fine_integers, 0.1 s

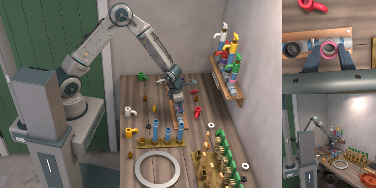R 255 -506 861, 7 -25 -97, -96 -28 0, 33. Base. Camera -893 -564 1898, 75 17 -64, 23 -97 1
25501,-50646,86102,23774,-17742,3104,3250,0,0,0

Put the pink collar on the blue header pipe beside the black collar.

25524,-50721,85905,23778,-17726,3114,2264,0,0,-2
